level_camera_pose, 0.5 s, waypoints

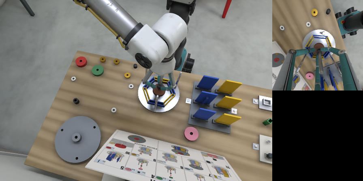R 68 648 314, 0 100 0, 94 0 34, 23, tips 0 -15 199, 16 10 200, -16 10 200. Camera 738, -3 91 41, 100 3 0
R517662329500600500594500534023t500500500i500500500m500500500

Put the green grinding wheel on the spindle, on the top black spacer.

R485645325500600500588500548070t500474500i520511500m480511500
